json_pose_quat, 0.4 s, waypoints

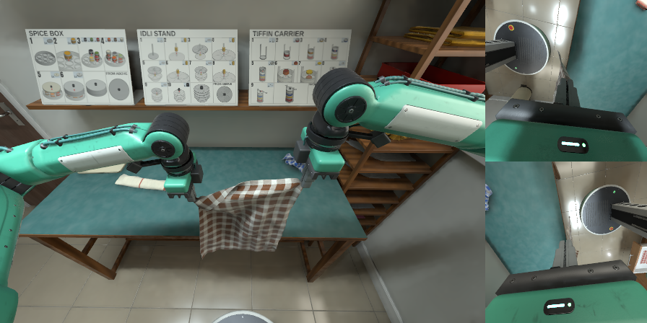R 414 -153 1182, 4 0 -100, -100 0 -4, 2. L 431 144 1100, 5 -1 -100, 100 0 5, 2. Base. Head 0 42. Camera 138 0 1496, 74 0 -67, 0 -100 0
{"right": {"position": [0.414, -0.153, 1.182], "rotation": [0.015, -0.707, 0.707, -0.014], "gripper": 0.002}, "left": {"position": [0.431, 0.144, 1.100], "rotation": [0.018, 0.706, 0.708, 0.014], "gripper": 0.002}, "base": [0.000, 0.000, 0.000], "head": [0.000, 0.733]}

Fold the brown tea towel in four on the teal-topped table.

{"right": {"position": [0.468, -0.154, 1.179], "rotation": [0.014, -0.708, 0.706, -0.014], "gripper": 0.000}, "left": {"position": [0.474, 0.144, 1.097], "rotation": [0.020, 0.706, 0.708, 0.012], "gripper": 0.000}}
